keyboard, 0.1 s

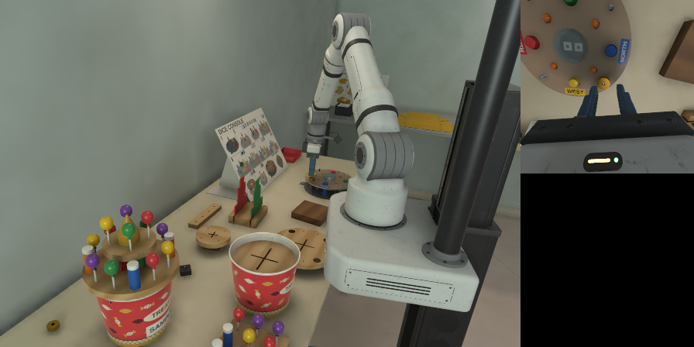R 225 549 1350, -1 100 0, -22 0 -98, 31. Base. Camera 642, 1 39 92, 100 -4 0

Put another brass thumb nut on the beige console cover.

> a10 r15 s15 q4 z7
